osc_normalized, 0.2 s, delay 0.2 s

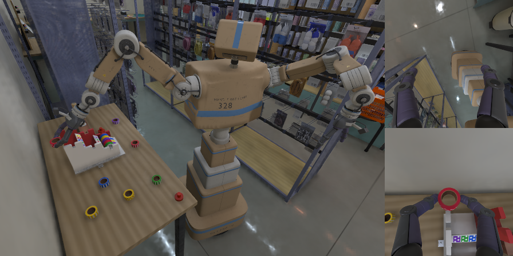R 53 -837 208, 17 -72 -67, -97 -23 0, 38, tips 0 -27 146, 0 28 146. L 453 280 235, 0 0 -100, 0 -100 0, 126, tips 0 75 146, 0 -74 147. Base. Camera 830 -544 772, -74 31 -60, 35 93 5

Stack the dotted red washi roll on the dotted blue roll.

[-0.293, -0.053, 0.003, 0.005, -0.006, -0.192, 0.62, 0.000, 0.000, 0.000, 0.000, 0.000, 0.000, 0.000, 0.000, 0.000, 0.000, 0.000, 0.000, -1.00, 0.000, 0.000, 0.000, 0.000, 0.000, 0.000, 0.000, 0.000, 0.000]
